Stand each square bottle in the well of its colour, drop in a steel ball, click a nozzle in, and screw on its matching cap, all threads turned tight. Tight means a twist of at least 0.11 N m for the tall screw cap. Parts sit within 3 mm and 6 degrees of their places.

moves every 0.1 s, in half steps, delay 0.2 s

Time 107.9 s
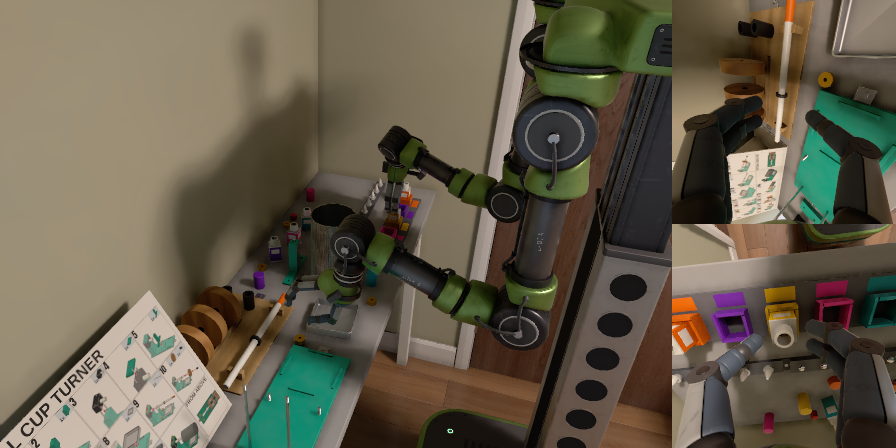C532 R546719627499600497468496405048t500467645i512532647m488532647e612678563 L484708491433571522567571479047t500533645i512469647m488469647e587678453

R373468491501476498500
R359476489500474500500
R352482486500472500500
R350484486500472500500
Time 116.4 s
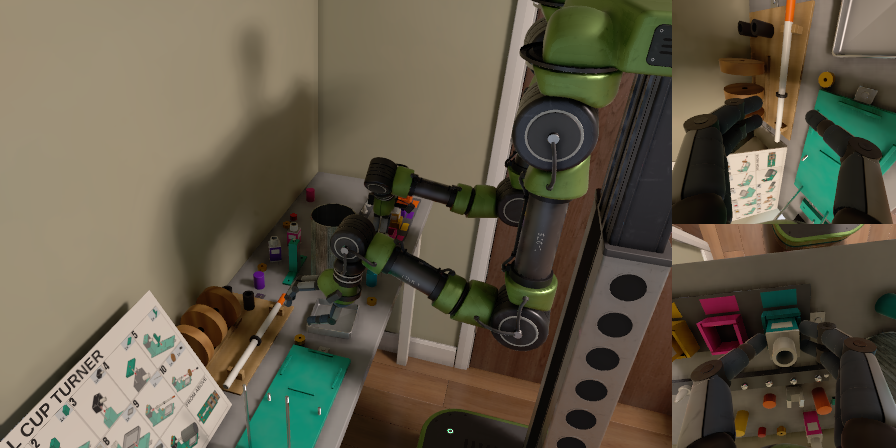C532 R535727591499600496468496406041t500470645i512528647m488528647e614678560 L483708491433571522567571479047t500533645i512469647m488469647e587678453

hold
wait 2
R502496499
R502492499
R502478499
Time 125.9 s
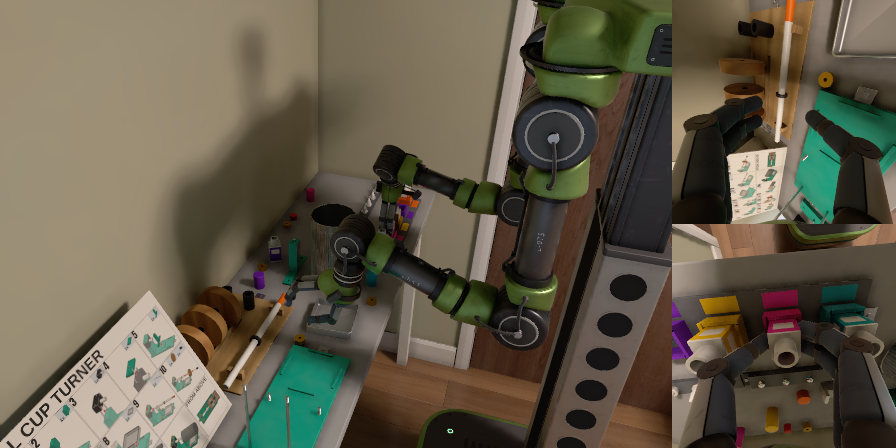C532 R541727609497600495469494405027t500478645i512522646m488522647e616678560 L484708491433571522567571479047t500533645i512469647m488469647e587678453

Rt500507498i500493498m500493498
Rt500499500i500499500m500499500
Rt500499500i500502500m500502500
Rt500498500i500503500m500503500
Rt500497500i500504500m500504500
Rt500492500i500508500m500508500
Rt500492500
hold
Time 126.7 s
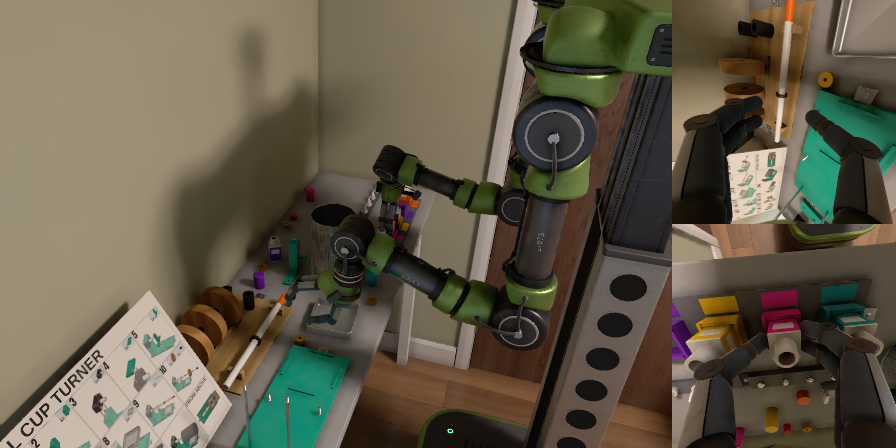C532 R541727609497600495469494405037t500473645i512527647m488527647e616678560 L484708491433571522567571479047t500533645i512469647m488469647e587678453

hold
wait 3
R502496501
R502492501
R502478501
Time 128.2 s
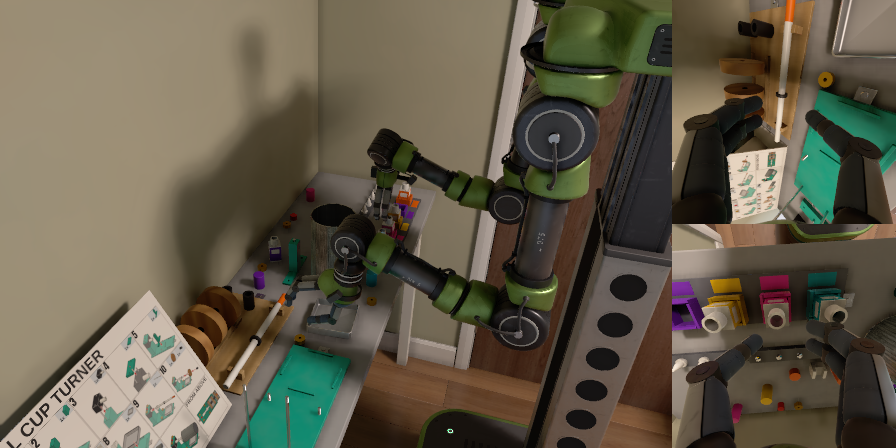C532 R533713607498600496474496403048t500467645i512532647m488532647e605677564 L484708491432571522567571479047t500533645i512469647m488469647e587678453

R362482452499476502500
R363484450499476502500
R361488449499476502500
R362490452501476502500
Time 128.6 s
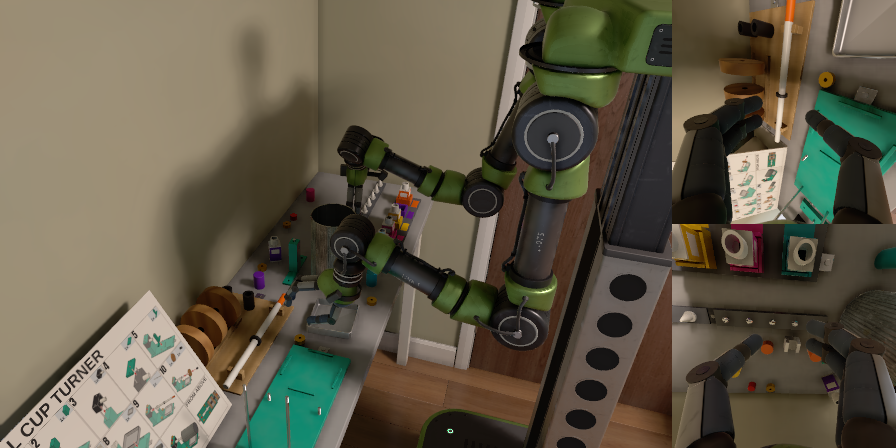C532 R510709600500600496488496401048t500467645i512532647m488532647e587673566 L483708491433571522567571479047t500533645i512469647m488469647e587678453

R360492453501476502500
R361494454501476502500
R363498454501476502500
R375506456499478502500
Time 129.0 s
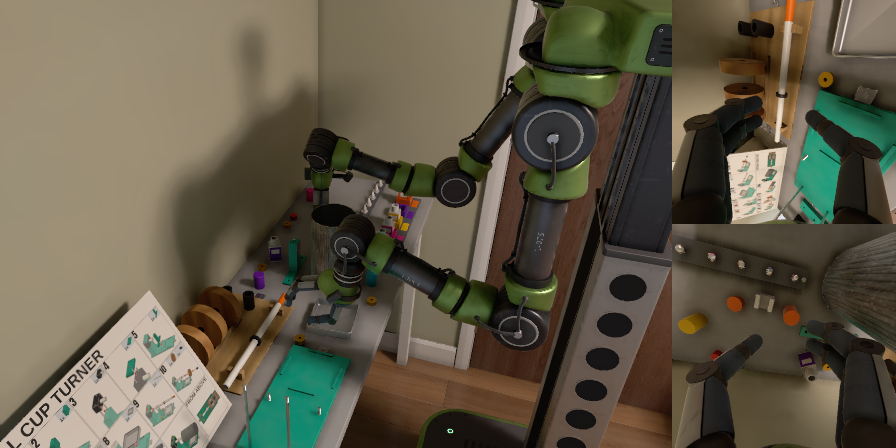C532 R489708593500600497500497400048t500467645i512532647m488532647e573667566 L484708491433571522567571479047t500533645i512469647m488469647e588678453

R395514462499480502500
R422522468499484502500
R450528479
R472528487499494502500
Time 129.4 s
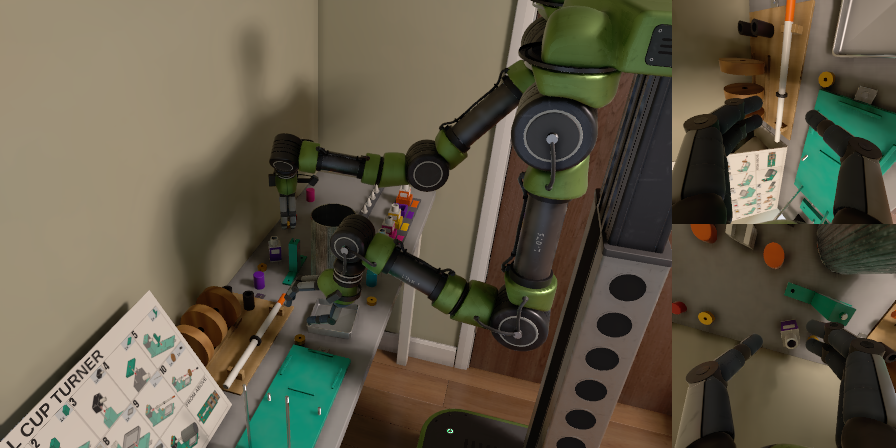C532 R467709586501600497514497401048t500467645i512532647m488532647e555655564 L483708491433571522567571479047t500533645i512469647m488469647e588678453

R489520495
R498512499
hold
hold
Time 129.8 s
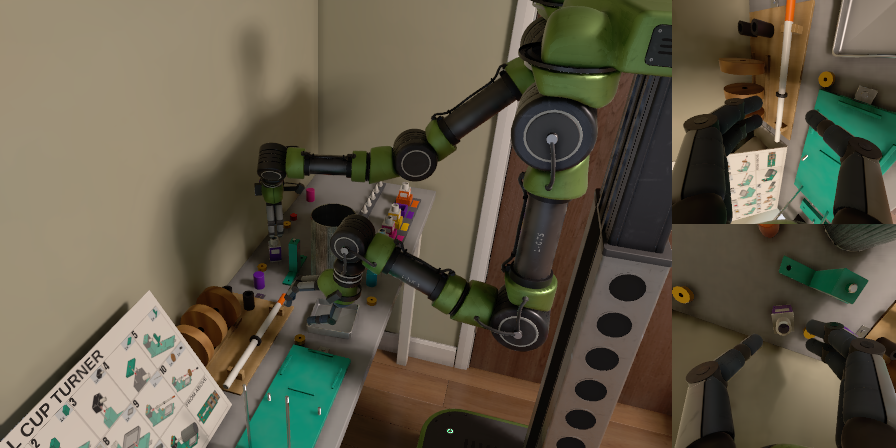C532 R459714583501600497519497402048t500467645i512532647m488532647e549649563 L484708491433571522567571479047t500533645i512469647m488469647e588678453

hold
hold
hold
L502498501
hold
R504498501
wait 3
R502504501
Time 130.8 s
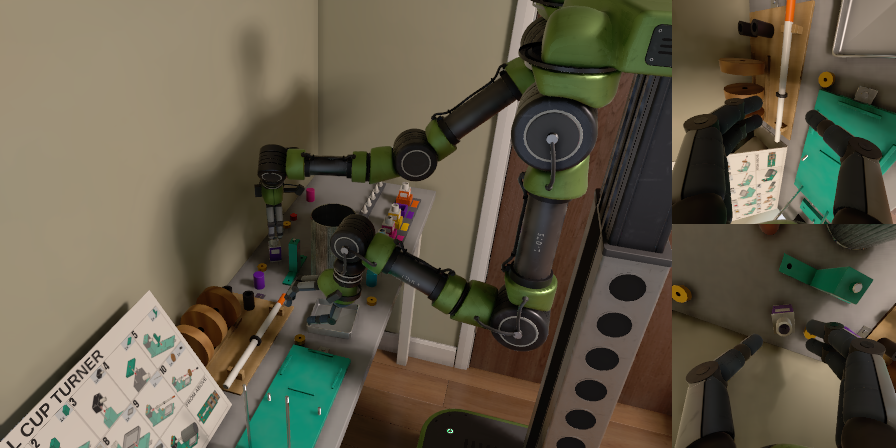C532 R460714583500600497519497402048t500467645i512532647m488532647e549649563 L484708491433571522567571479047t500533645i512469647m488469647e588678453

R502514501
R502534501502502499500
R502552501
R502562499
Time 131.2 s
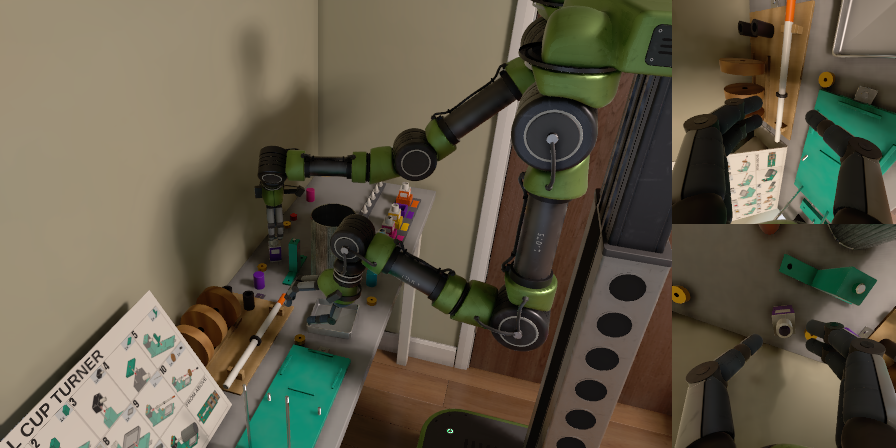C532 R460716583500600497519497402048t500467645i512532647m488532647e549649563 L484708491433571522567571479047t500533645i512469647m488469647e588678453

R502560499
R504544499
R504526499
R504512501
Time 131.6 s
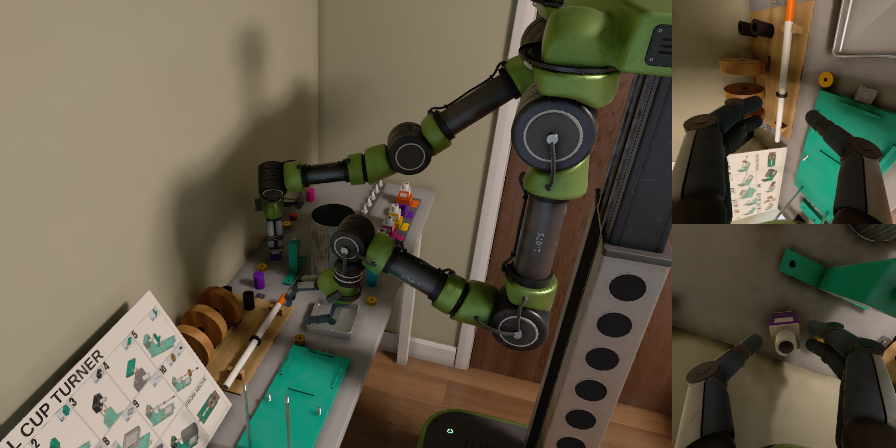C532 R459727583501600498518498402048t500467645i512532647m488532647e544643563 L483708491433571522567571479047t500533645i512469647m488469647e588678453

hold
hold
hold
hold
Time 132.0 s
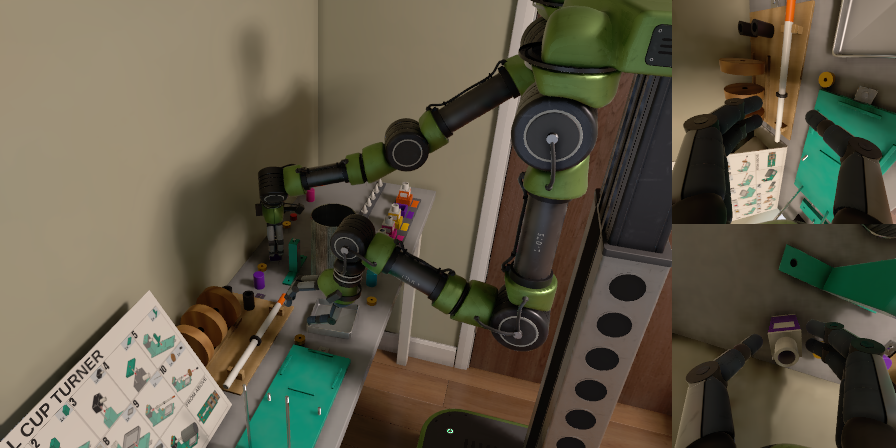C532 R459729583501600498518498402048t500467645i512532647m488532647e543642563 L484708491433571522567571479047t500533645i512469647m488469647e588678453

R504496499t500504500i500495500m500494500
R505494497498500501500
Rt500504500i500495500
Rt500504500i500495500m500494500
Rt500504500i500495500m500494500
Rt500504500i500495500m500494500
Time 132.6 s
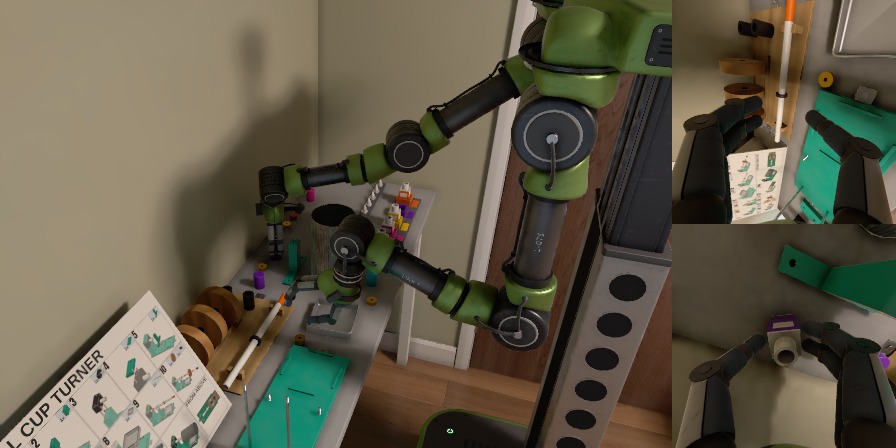C532 R460728583500600497518497402040t500471645i512528647m488527647e544643563 L483708491433571522567571479047t500533645i512469647m488469647e588678453

Rt500504500i500495500m500494500
Rt500504500i500495500m500494500
R502496501t500499500i500495500m500499499
R502492501t500505499i500497499m500495498
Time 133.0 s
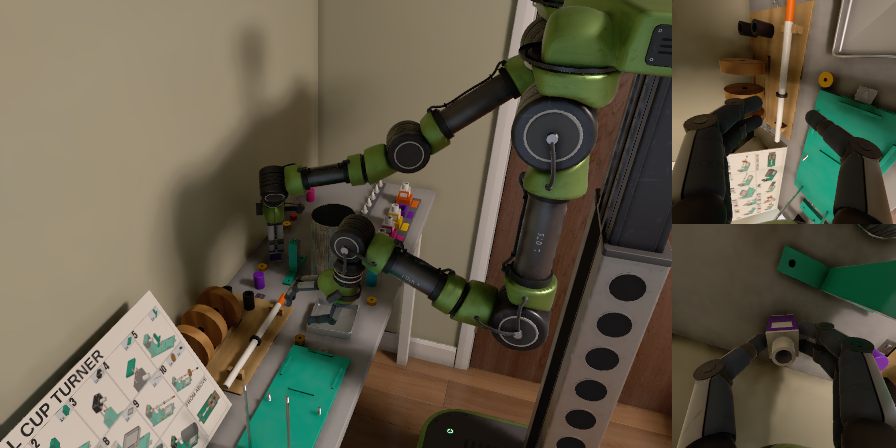C532 R460728583500600497518497402029t500475645i512522647m488521647e544644563 L483708491433571522567571479047t500533645i512469647m488469647e588678453

R502480501t500511496i500493497m500491496
R505468504t500517494i500490496m500488496
R515458519498504499500
R530452538497510497500m500488496
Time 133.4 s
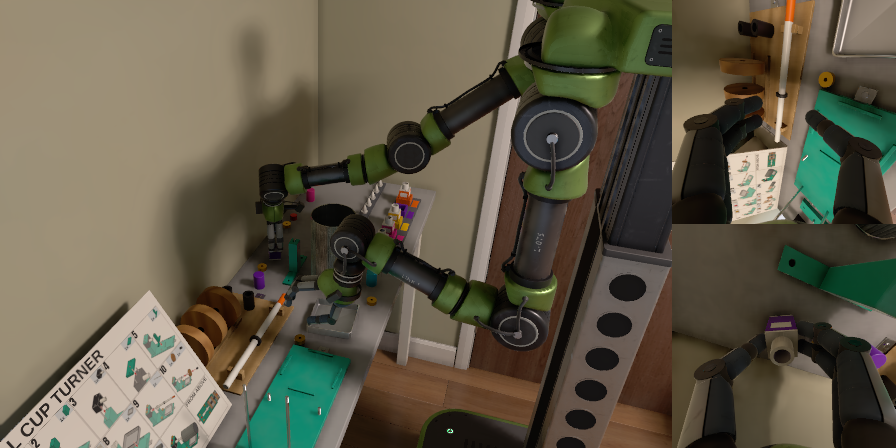C532 R459727583500600497518497402028t500476645i512521646m488520646e545644563 L483708491433571522567571479047t500533645i512469647m488469647e588678453

R554454556497514497500t500514496
R578460566499514498500i500489497
R603470573500516500500
R623474577502516501500
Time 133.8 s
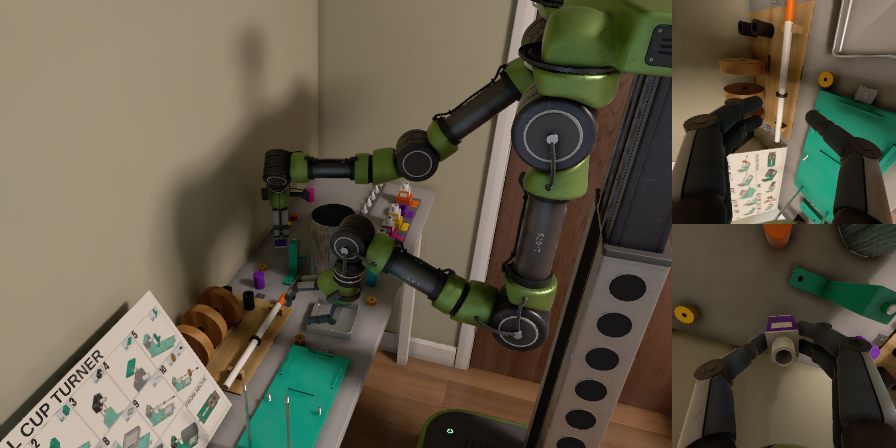C532 R465719590501600495512495401027t500476645i512521646m488520646e551650565 L483708491433571522567571479047t500533645i512469647m488469647e588678453

R634478581504518501500
R638482584504518501500
R637486586502518501500
R637488586500520500500
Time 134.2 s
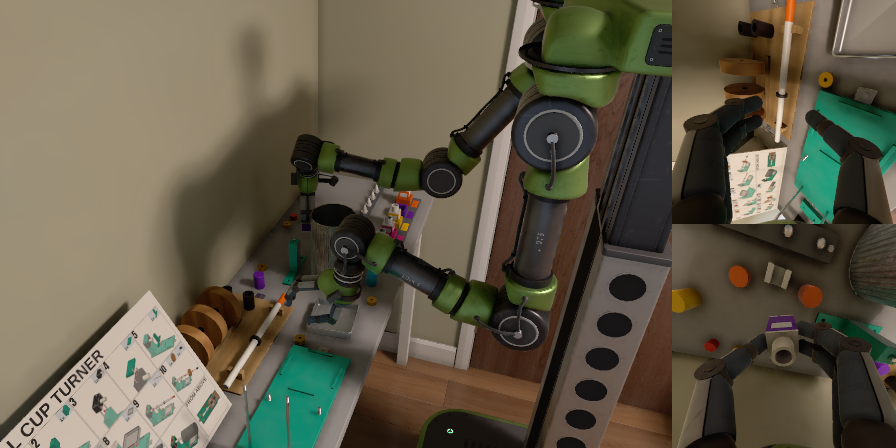C532 R485715603500600496502496400027t500476645i512521646m488520646e568664569 L484708491433571522567571479047t500533645i512469647m488469647e588678453

R637490586501520498500
R637490586502520499500
R636492587502520499500
R636492587502520499500
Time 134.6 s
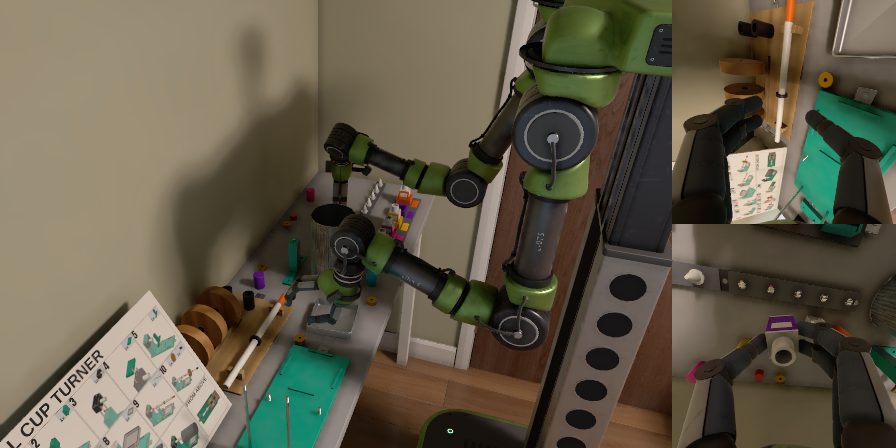C532 R508713618499600497491497400027t500476645i512521646m488520646e585672571 L484708491433571522567571479047t500533645i512469647m488469647e588678453

R637494586502522501500
R636498583502520501500
R630506575501520498500
R620514566501518498500
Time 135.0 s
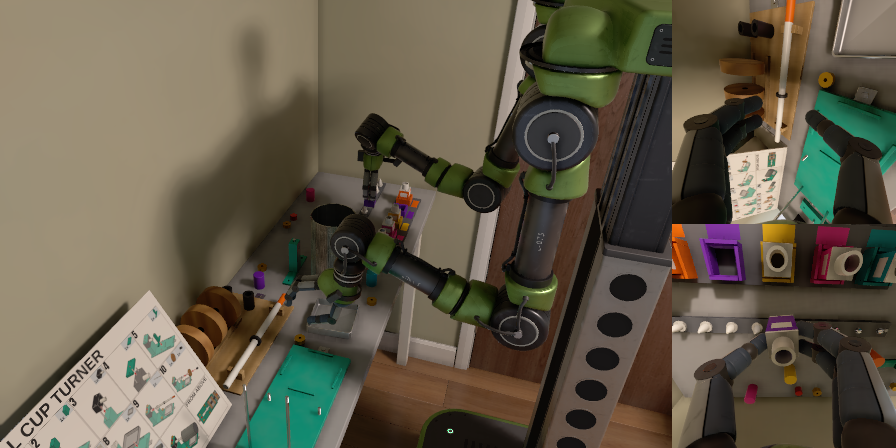C532 R534712634498600498477497403027t500476645i512521646m488520646e601676571 L484708491433571522567571479047t500533645i512469647m488469647e587678453

R594524547501514498500
R564530530501508498500
R535528515501504498500
R515520507
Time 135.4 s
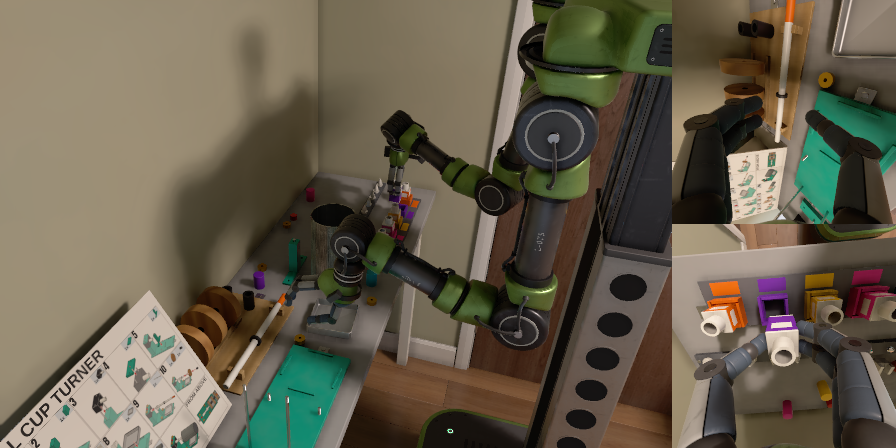C532 R550715643498600498469497405027t500476645i512521646m488520646e606677570 L484708491433571522567571479047t500533645i512469647m488469647e587678453

hold
hold
hold
hold
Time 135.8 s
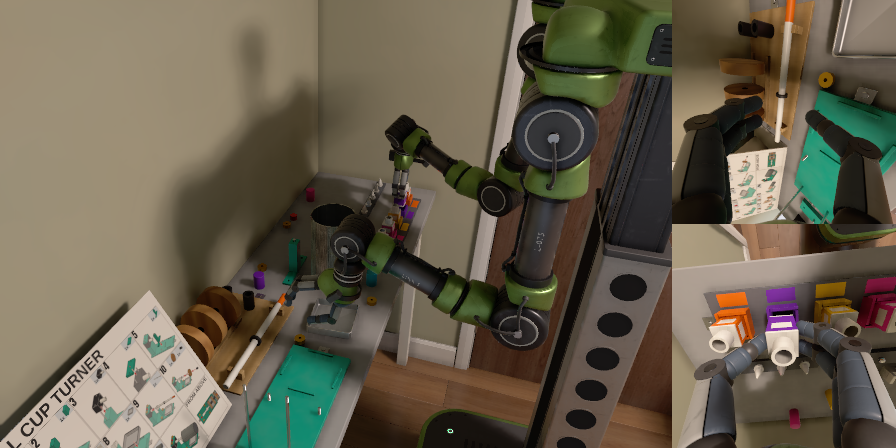C532 R553719645499600498468498405027t500476645i512521646m488520646e608677569 L484708491433571522567571479047t500533645i512469647m488469647e587678453

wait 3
R501498498
hold
hold
R501502498
R501506496499498498500
R499510496497496497500
R499512496497496497500
R499512498
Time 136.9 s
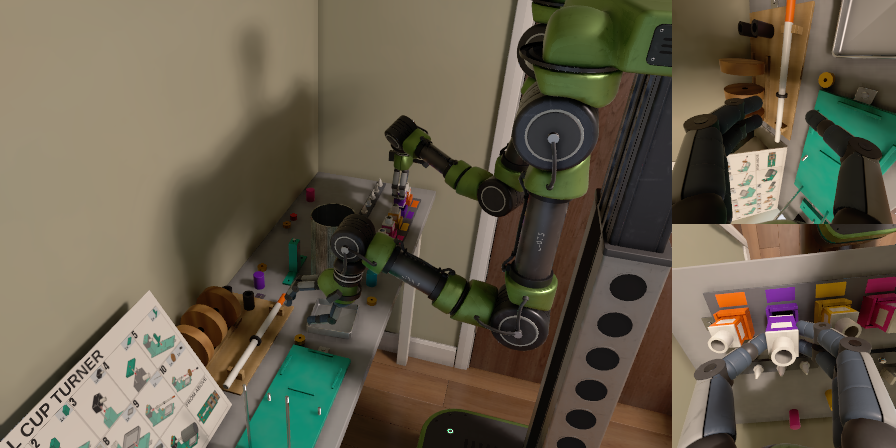C532 R553719644500600497469497405027t500476645i512521646m488520646e608677569 L484708491433571522567571479047t500533645i512469647m488469647e587678453

R501512498
R501512498
R502512499
R502512499
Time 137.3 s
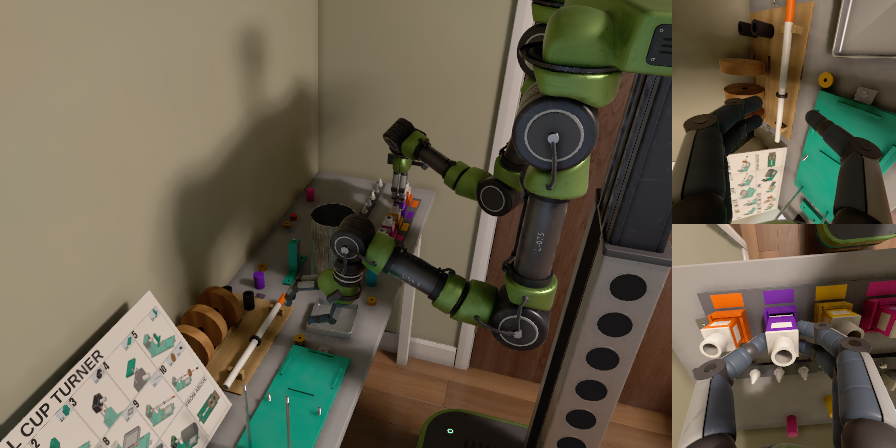C532 R553721644501600496470496405027t500476645i512521646m488520646e608677569 L484708491433571522567571479047t500533645i512469647m488469647e587678453

R502512499
R502512499
R501512498
R501512498
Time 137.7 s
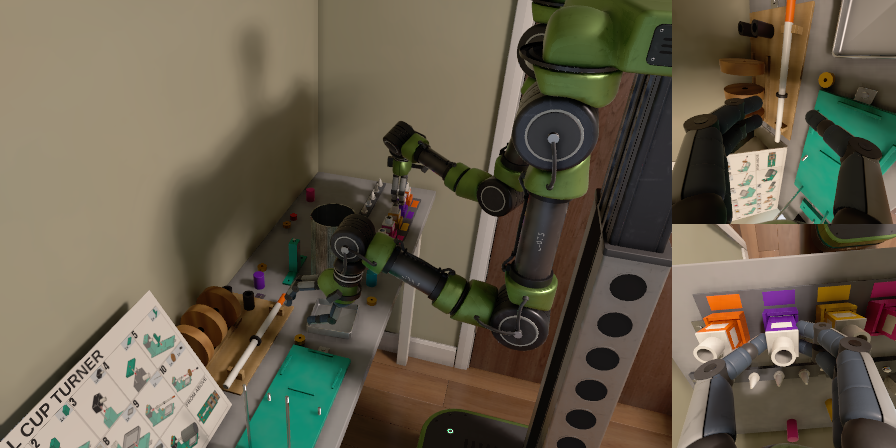C532 R553724644501600496470496405027t500476645i512521646m488520646e608677569 L484708491433571522567571479047t500533645i512469647m488469647e587678453

R501514498
R502510499
hold
hold
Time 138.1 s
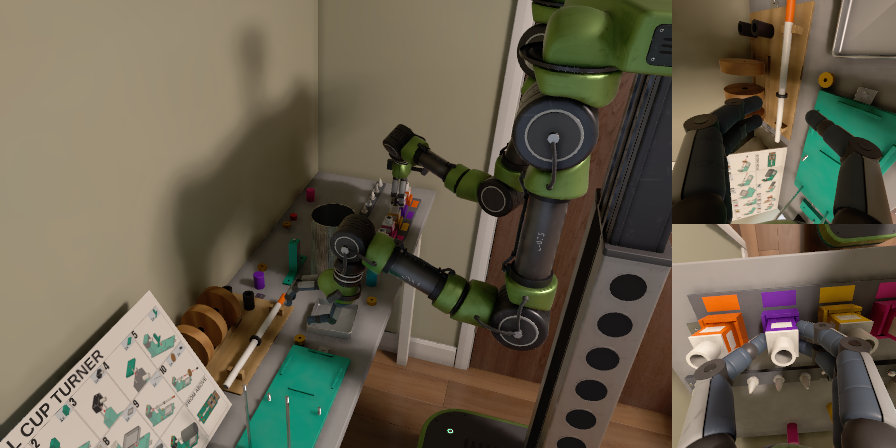C532 R553726644501600496470497405027t500476645i512520646m488520646e608677569 L484708491433571522567571479047t500533645i512469647m488469647e587678453

Rt500511497i500491497m500491498
Rt500504499i500497499m500497499
Rt500499500i500501500m500501500
Rt500498500i500502500m500502500
Rt500497500i500503500m500503500
Rt500496500i500504500m500504500
Rt500493500i500507500m500508500
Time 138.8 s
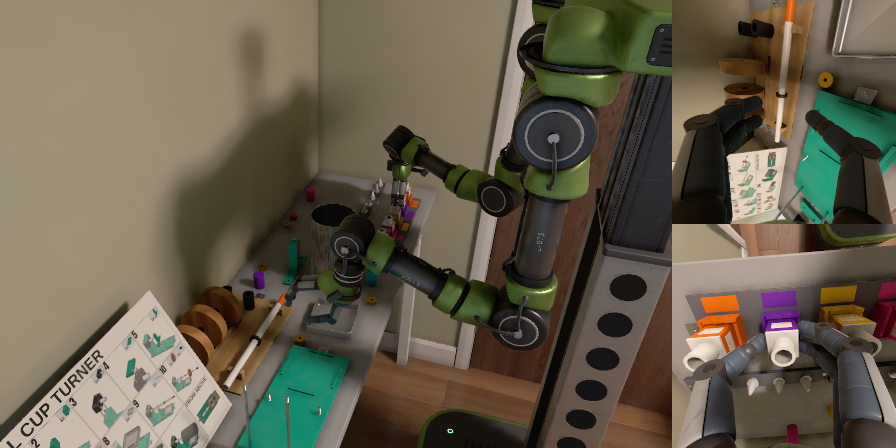C532 R553727644501600496470497405030t500474645i512522647m488521647e608677569 L484708491433571522567571479047t500533645i512469647m488469647e587678453

Rt500496501
hold
hold
hold
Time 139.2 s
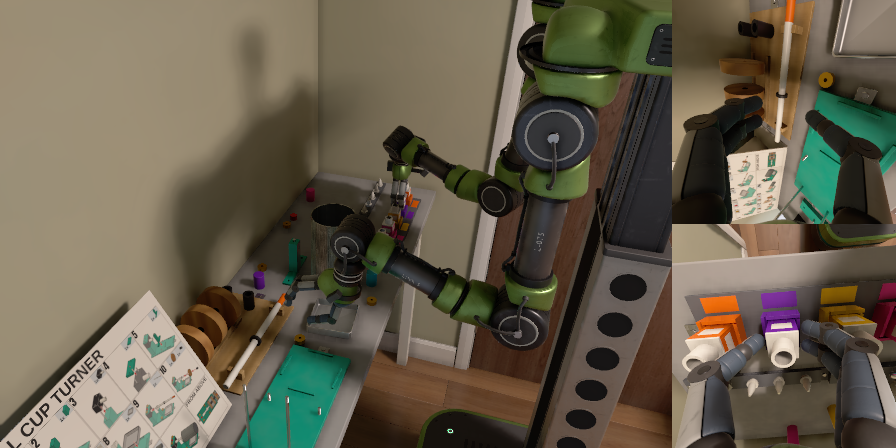C532 R553727644501600496470496405042t500469645i512528647m488528647e608677569 L484708491433571522567571479047t500533645i512469647m488469647e587678453

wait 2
R500494500
R500486500
R501464498
R502442499
R502430499
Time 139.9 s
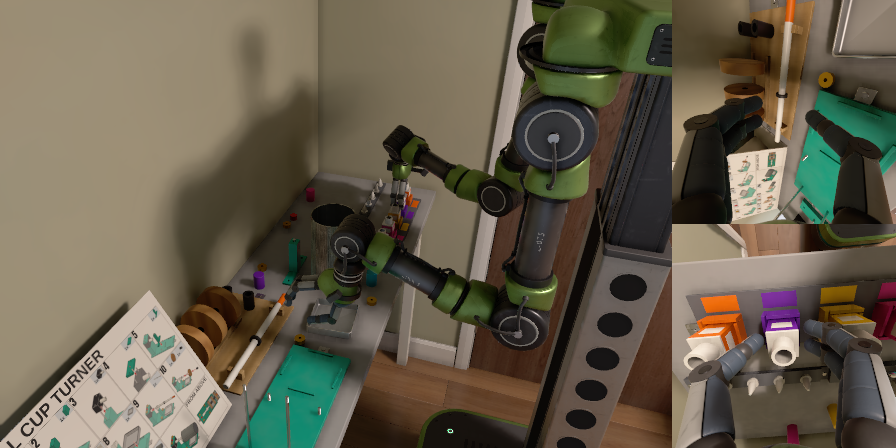C532 R553726644501600496470497405044t500469646i512530647m488530647e608677569 L484708491433571522567571479047t500533645i512469647m488469647e587678453

R502430499
R501448498
R501466498
hold
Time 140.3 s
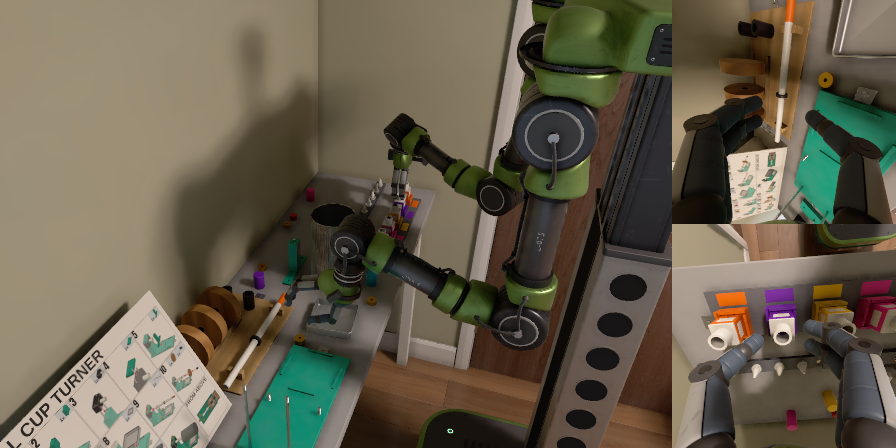C532 R553715644501600496470497405044t500469646i512530647m488530647e607677570 L484708491433571522567571479047t500533645i512469647m488469647e587678453

hold
hold
hold
Rt500498501i500503501m500502501
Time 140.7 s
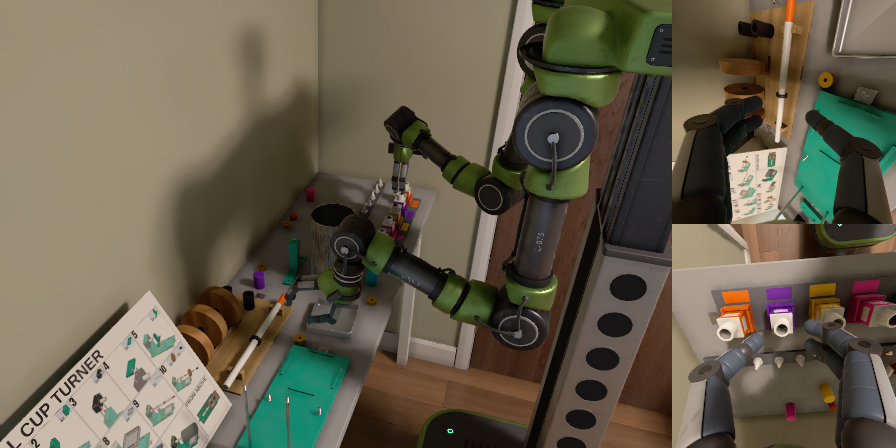C532 R553712644501600496470497405044t500469646i512530647m488530647e606677570 L484708491433571522567571479047t500533645i512469647m488469647e587678453

Rt500488503i500513503m500513503
Rt500472503i500527503m500528503
Rt500465500i500533500m500533500
Rt500468497i500532497m500532497
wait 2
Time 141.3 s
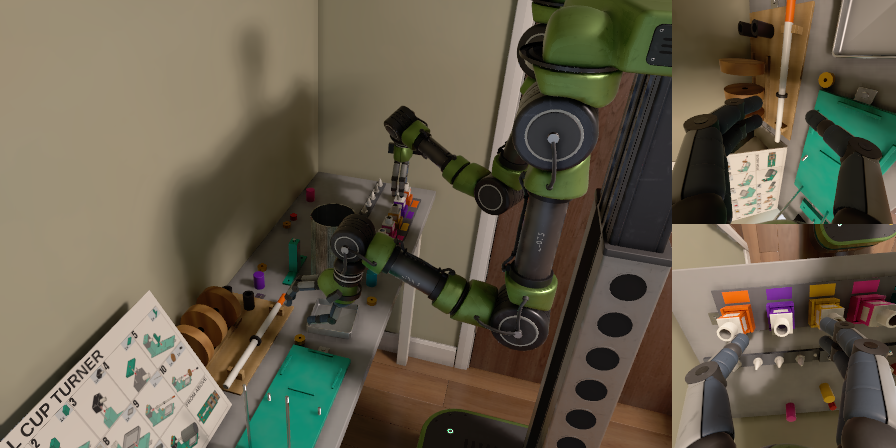C532 R553712644501600496470496405092t500444649i512553650m488554650e606677570 L484708491433571522567571479047t500533645i512469647m488469647e587678453

hold
hold
R501498496500502500500t500508500i500492500m500492500
R501498490499508502500t500512500i500489500m500488500
R500496473498522508500i500489499m500490499
